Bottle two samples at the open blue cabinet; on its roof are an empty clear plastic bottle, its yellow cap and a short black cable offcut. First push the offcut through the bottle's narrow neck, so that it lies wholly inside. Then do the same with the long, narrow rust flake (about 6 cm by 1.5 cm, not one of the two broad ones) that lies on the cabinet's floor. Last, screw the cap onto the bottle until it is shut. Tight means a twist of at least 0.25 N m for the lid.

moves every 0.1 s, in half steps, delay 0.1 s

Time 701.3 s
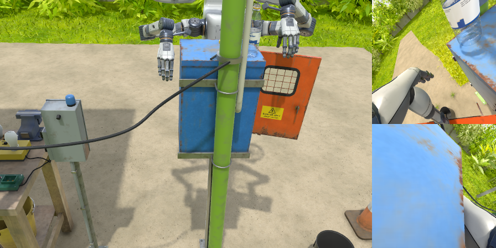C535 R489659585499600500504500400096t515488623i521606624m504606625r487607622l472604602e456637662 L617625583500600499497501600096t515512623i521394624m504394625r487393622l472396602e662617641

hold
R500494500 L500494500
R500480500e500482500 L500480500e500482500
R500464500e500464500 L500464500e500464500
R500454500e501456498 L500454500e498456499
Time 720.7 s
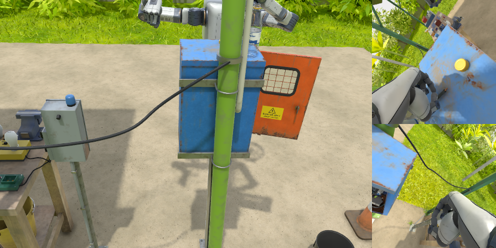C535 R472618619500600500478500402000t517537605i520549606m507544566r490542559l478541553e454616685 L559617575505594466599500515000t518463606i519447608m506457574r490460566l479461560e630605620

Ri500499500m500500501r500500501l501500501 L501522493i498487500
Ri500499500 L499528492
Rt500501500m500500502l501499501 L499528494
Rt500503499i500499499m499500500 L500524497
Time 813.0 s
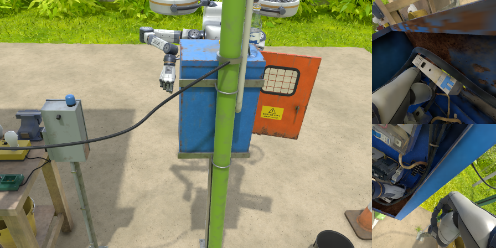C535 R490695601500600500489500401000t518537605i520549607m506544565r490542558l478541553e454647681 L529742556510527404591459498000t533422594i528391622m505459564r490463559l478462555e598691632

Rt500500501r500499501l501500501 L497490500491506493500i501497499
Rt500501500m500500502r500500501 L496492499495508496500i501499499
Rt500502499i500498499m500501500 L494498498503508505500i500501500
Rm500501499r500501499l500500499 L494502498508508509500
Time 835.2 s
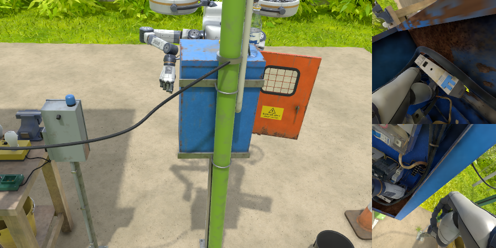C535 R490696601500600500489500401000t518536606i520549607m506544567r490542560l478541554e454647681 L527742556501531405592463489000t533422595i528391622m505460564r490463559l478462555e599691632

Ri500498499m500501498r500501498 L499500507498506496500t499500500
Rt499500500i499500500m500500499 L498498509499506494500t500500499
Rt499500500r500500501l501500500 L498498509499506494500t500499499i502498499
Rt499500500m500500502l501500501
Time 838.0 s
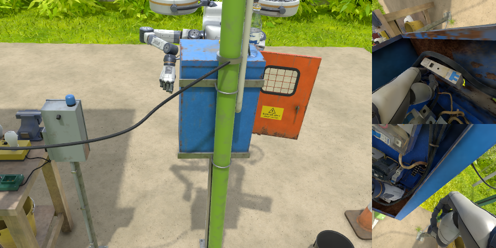C535 R490695601500600500489500401000t518536605i520549607m507544567r490542560l479541554e454647681 L530741560513535407587452494000t533422595i529390622m506460564r490463559l478462555e601690631

Rt500501500i500499500m500500498 L500504497492492504500
Rt499500500m500500499 L501502496490492503500
Rt499500500m500500501r500499501l500500501 L502502494492494504500i500499500
Rt500500499m500500502 L501504493493496505500
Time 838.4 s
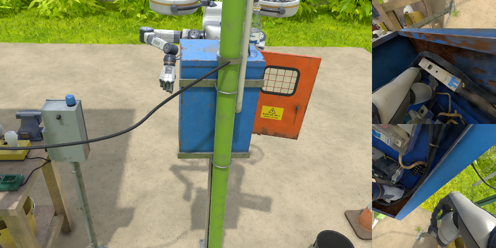C535 R490695601500600500489500401000t517536606i520549607m507544566r490542559l478541553e454647681 L531741559517529406589455502000t533422595i529390622m506460564r490463559l478462555e599692633

Rt501502499i501498499 L499504492495498503500
Rm500500499r499501499l500500499 L499502492496502502500i500499499
L501500493
Rt500501500i499500499
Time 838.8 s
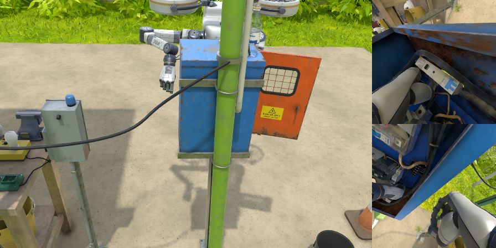C535 R490696601500600500489500401000t518536605i520548607m507544566r490542559l478541553e454647681 L531741557516527405590457503000t533422595i529389621m506460564r490463559l478462555e598693634

Rt500501500i499500500m500500501r500500501l501500500 Li501500500
Rt500501500l501500501 Li500501500
Rt500501500m500500502r500499501
Ri500499499r500499501l500500501 L499496502501500498500
Rt500502499i500498498m499500500r500500499 L498490503501500496500
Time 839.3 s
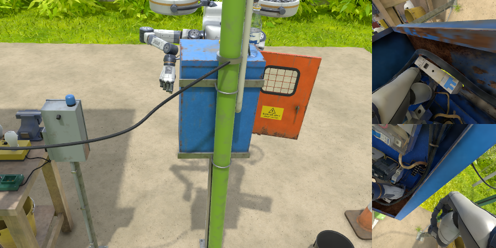C535 R490696601500600500489500401000t518537606i519549607m507544567r490542560l479541554e454647681 L531741557516527405590456503000t533422595i529390621m506460564r490463559l478462555e598692633

Rm500500498l500500499 L498490506503504492500
Rt500501499i500499499r500501498 L499494507507508491500i500501501
Rt501500500m500500499r500500499 L498496509509510489500i500500501
Rm500500501r500500501l501500501 L498496509509512489500
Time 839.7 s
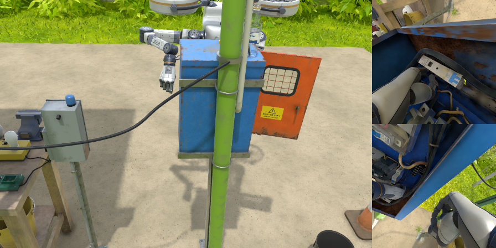C535 R490695601500600500489500401000t517537605i520549606m507544566r490542559l478541553e454647681 L530740559514530406587451498000t533422595i529391621m506460564r490463559l478462555e600690631

Rm500500502 L497494508507514488500
L493494505503514487500
L492494504501516486500
L492496504501516486500e495492496
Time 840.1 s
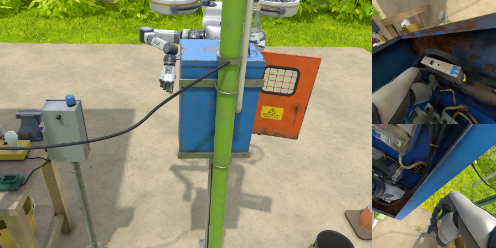C535 R490695601500600500489500401000t518536605i520549607m507544567r490542560l479540554e454647681 L529739560507532406581443487000t533422595i529390622m506460564r490463559l478462555e600686628

L492496504501514488500e496496499
L492498504501512488500
Rr500499501 L496500502501510493500
L499506502
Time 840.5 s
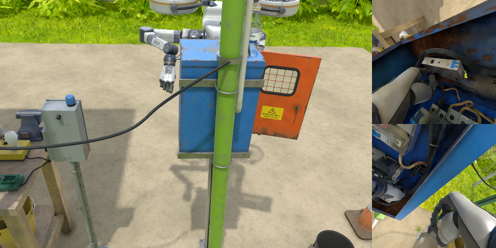C535 R490695601500600500489500401000t518536605i520549607m507544567r490542560l479541554e454647681 L527738561500532405574436478000t533422595i529390622m506460564r490463559l478462555e600685628

L503508500500498503500i500500499
L504506498502490507500
L507504498504484511500i500498499
L507504498503482512500
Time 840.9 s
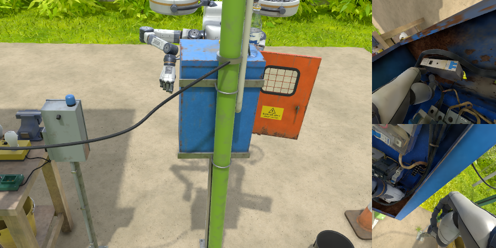C535 R490695601500600500489500401000t518536605i520549607m507544567r490541561l479540554e454647681 L528739561504534406577439481000t533422595i529391621m506460564r490463559l478462555e600686629

L507504495502484514500
L508506496502484514500
L508506496500484513500
L507506498496486512500
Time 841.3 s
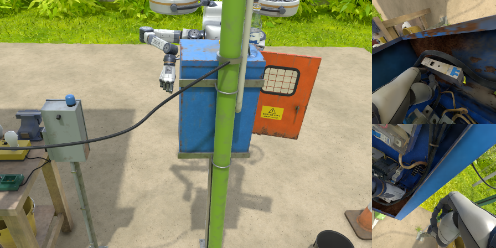C535 R490695601500600500489500401000t518536605i520549607m507544567r490541561l479540554e454647681 L529740560510536407584447489000t533422595i528389621m506460564r490463559l478462555e600689631

L504506498493488509500i501500500e498512509
L502504497491490508500
L501504493489492507500
L501504493491494505500i501501500
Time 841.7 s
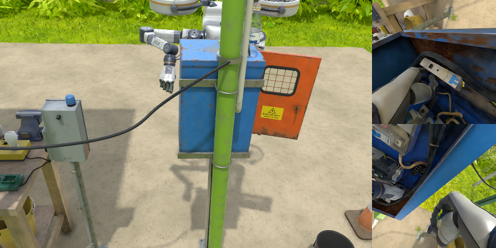C535 R490695601500600500489500401000t518536605i520549607m507544567r490541561l479540554e454647681 L531741559516531406589454500000t533422595i529390621m506460564r490463559l478462555e599692633

L499504494493498505500
L499504492495502503500
L499502494498502503500
L500502497
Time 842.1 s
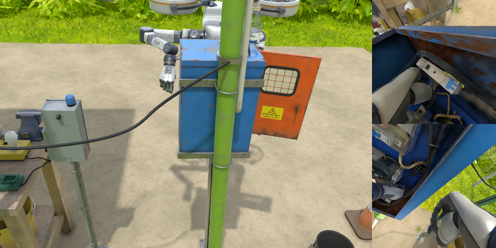C535 R490695601500600500489500401000t518536605i520549607m507544567r490541561l479540554e454647681 L530742558516528405590457502000t533422595i529391621m506460564r490463559l478462555e599693634

hold
Li500499500
L500500500
L499496502496500499500
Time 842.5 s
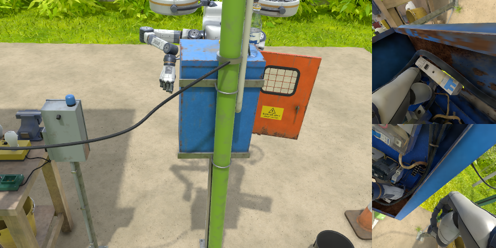C535 R490695601500600500489500401000t518536605i520549607m507544567r490541561l479540554e454647681 L530742558515528405591458502000t533422595i529391622m506460564r490463559l478462555e599693634

L499492502493500499500i501498499
L497494498496504502500i500499500
L495500493500510503500
L493502489502512504500i499501500
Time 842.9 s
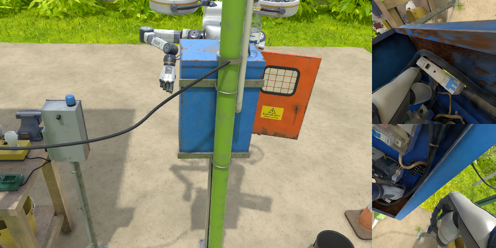C535 R490695601500600500489500401000t518536605i520549607m507544567r490541561l479540554e454647681 L529741557512526404591459500000t533422595i529389621m506460564r490463559l478462555e599693634

L491502488503514505500
L492502491503510505500i499500500
L493502492504504508500i500499500
L492502494504502508500i501500500
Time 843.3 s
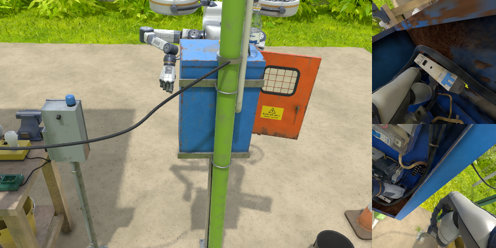C535 R490695601500600500489500401000t518536605i520549607m507544567r490541561l479540554e454647681 L527741555503529404593464492000t533421594i528389621m506460564r490463559l478462555e599692633

L494504495503502505500i500501500
L497504495503500502500t499501500
L499506494504498501500
L501506496
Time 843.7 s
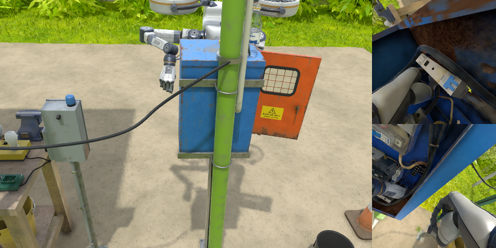C535 R490695601500600500489500401000t518536605i520549607m507544567r490541561l479540554e454647681 L526742555502532405594466491000t532421593i528390621m506460564r490463559l478462555e598691633

L502508497503498500500t500502502
L502506497501500498500
L504502498498504496500
L507500501496506492500
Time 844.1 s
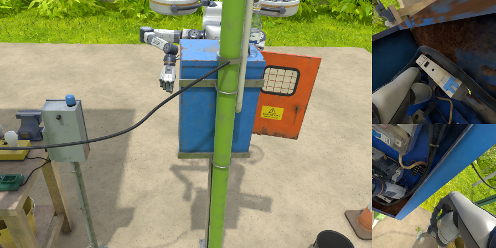C535 R490695601500600500489500401000t518536605i520549607m507544567r490541561l479540554e454647681 L526743555501533406593465489000t532421593i528390621m506460564r490463559l478462555e598691632

L509498502496506492500
L506498505498504493500t501502502i501500500
L504500508499500494500t501501502
L503500510499498494500t500500501
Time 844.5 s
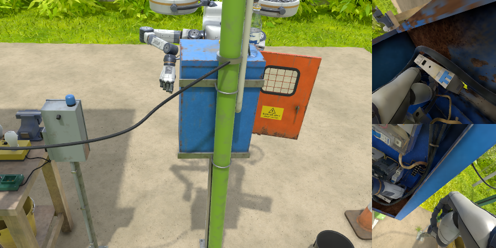C535 R490695601500600500489500401000t518536605i520549607m507544567r490541561l479540554e454647681 L528742556501531405591460488000t533423595i528391621m506460564r490463559l478462555e601690631

L503500510501498496500t500499499
L504500508502498497500i502499500
L504500508504496498500
L505500509504496498500
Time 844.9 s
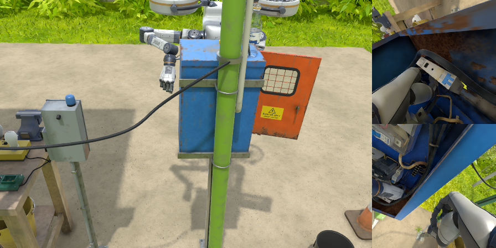C535 R490695601500600500489500401000t518536605i520549607m507544567r490541561l479540554e454647681 L528742558504533406590459489000t533422595i528391622m506460564r490463559l478462555e602690631

L505500509504496498500
L503500505i502498499
hold
Li502498499
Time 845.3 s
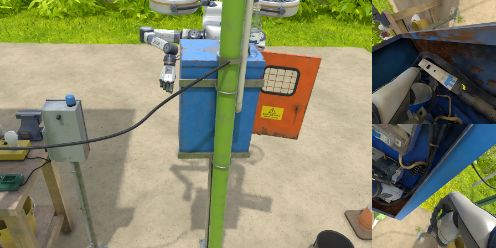C535 R490695601500600500489500401000t518536605i520549607m507544567r490541561l479540554e454647681 L529742559505534406590458490000t533422594i528390622m506460564r490463559l478462555e603690631

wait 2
L499496502501500496500
L499490502501498493500i502498499
L499488502503496490500
L500490503506492489500i500501500e486494499
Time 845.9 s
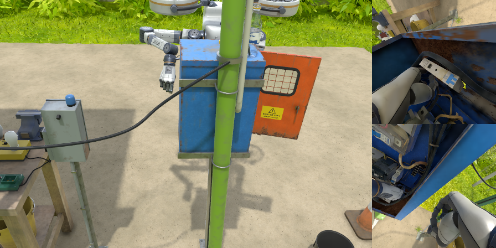C535 R490696601500600500489500401000t518536605i520549607m507544567r490541561l479540554e454647681 L529740560509535407588454491000t533422594i530389621m506460564r490463559l478462555e602688630

L503492505507492488500i499501501e486496502
L505496507509492489500e487492497
L503496505507492491500
L503498502506494492500i499501500
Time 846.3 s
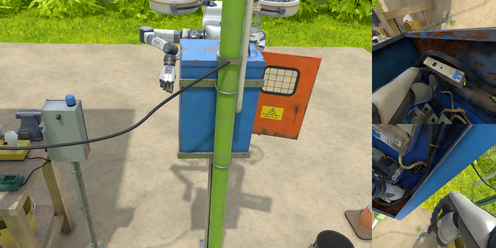C535 R490696601500600500489500401000t518536605i520549607m507544567r490541561l479540554e454647681 L530739561516538409585448493000t533422594i529389621m506460564r490463559l478462555e599687629

L501500498509500492500
L499502494511506493500
L499504494503506500500
L502506497494500508500
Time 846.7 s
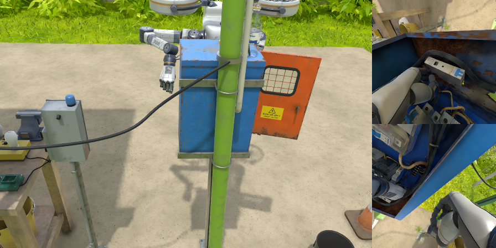C535 R490695601500600500489500401000t518536605i520549607m507544567r490541561l479540554e454647681 L530740561517543411582444489000t533422594i529390621m506460564r490463559l478462555e597685629

L503508500489496511500
L503506500484494510500
L500506497484494510500
L499504494485496509500
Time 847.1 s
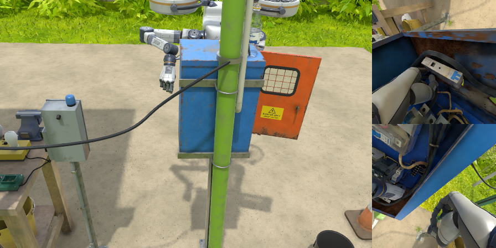C535 R490695601500600500489500401000t518536605i520549607m507544567r490541561l479540554e454647681 L531741560517536408587450497000t533422594i528391621m506460564r490463559l478462555e599690631

L498504493489498507500
L498506493491500508500
L498504493494502508500
L498504493495504506500
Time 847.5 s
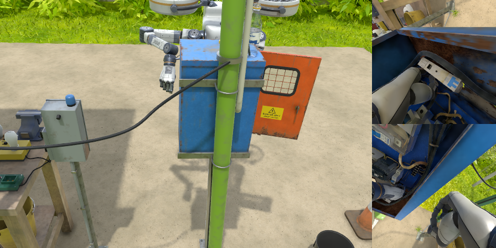C535 R490695601500600500489500401000t518536605i520549607m507544567r490541561l479540554e454647681 L530742558515529406590457501000t533422594i528391621m506460564r490463559l478462555e599692633

L498502493496504505500
hold
hold
hold
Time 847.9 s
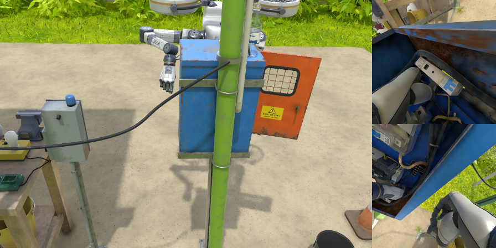C535 R490695601500600500489500401000t518536605i520549607m507544567r490541561l479540554e454647681 L530742557513528405591459500000t533422594i528391621m506460564r490463559l478462555e599693633

L500496500
L499492502498500499500
L496494499499504502500
L494500498501510506500
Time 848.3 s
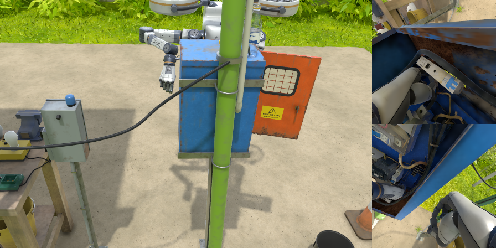C535 R490695601500600500489500401000t518536605i520549607m507544567r490541561l479540554e454647681 L529741558512528405591459499000t533422594i529391621m506460564r490463559l478462555e599692633

L494504495502514507500
L491502495503514505500
L492502497505510507500
L491502498505508507500
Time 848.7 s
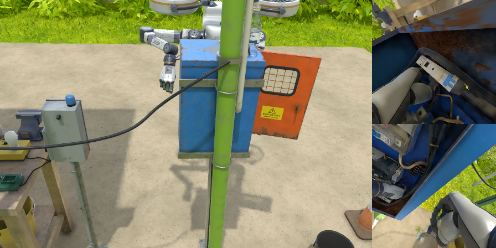C535 R490695601500600500489500401000t518536605i520549607m507544567r490541561l479540554e454647681 L527742557501531405593464489000t533422594i529391621m506460564r490463559l478462555e601691632

L493502499505506504500
L493502499504504501500
L496504499
L497504500502502501500
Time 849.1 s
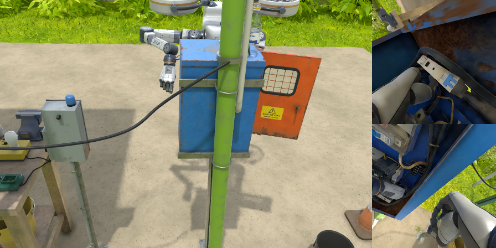C535 R490695601500600500489500401000t518536605i520549607m507544567r490541561l479540554e454647681 L526742556498533406593465486000t533422594i529391621m506460564r490463559l478462555e600690631

L499506502
L499506502500502500500
L500502503498502496500
L502498507496502492500i501499500
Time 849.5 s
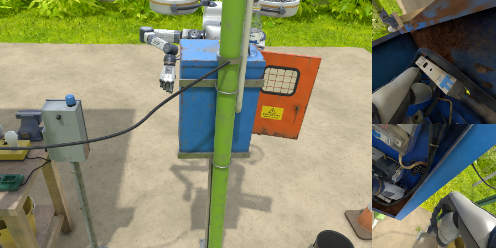C535 R490695601500600500489500401000t518536605i520549607m507544567r490541561l479540554e454647681 L526743556497533406592465484000t533422594i528391622m506460564r490463559l478462555e600690631

L504496508495500491500
L504496508495500491500
L504496508497500490500i501499499
L504496508500498490500
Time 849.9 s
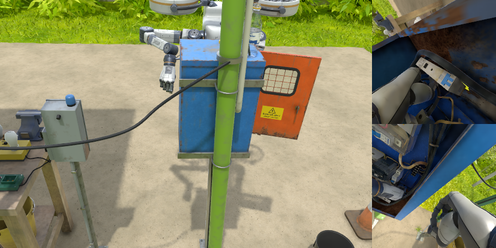C535 R490695601500600500489500401000t518536605i520549607m507544567r490541561l479540554e454647681 L527742558499530405590458485000t533422594i528391622m506460564r490463559l478462555e602689630

L502496507500498490500i501499499e500498497
L501496508501500488500
L501496508500502487500e498494496
L498494509501504486500i502498499
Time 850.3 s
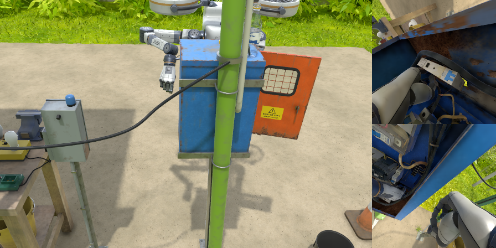C535 R490695601500600500489500401000t518536605i520549607m507544567r490541561l479540554e454647681 L528741559501530405586450486000t533422594i528391621m506460564r490463559l478462555e602688629

L498494509502504484500e492492497
L497494508502502484500e490496500
L497496508504502485500e490494497
L497496508505502487500e490490497
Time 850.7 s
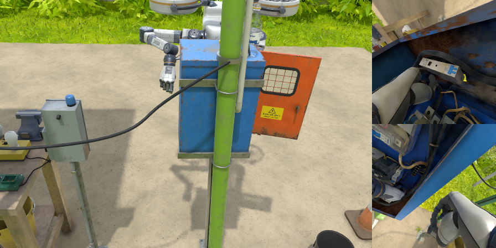C535 R490696601500600500489500401000t518536605i520549607m507544567r490541561l479540554e454647681 L528740560503532405579441483000t533422594i528391621m506460564r490463559l478462555e600686629

L498498506505502491500e493494499
hold
hold
hold
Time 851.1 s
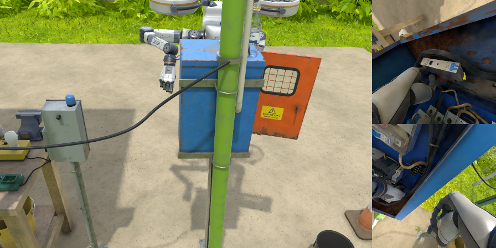C535 R490696601500600500489500401000t518536605i520549607m507544567r490541561l479540554e454647681 L528739561504533406576438482000t533422594i529391621m506460564r490463559l478462555e599686628

L500498503500498503500
L503496502501494508500i502497499
L506498499501490511500
L505500497503488512500i500498500
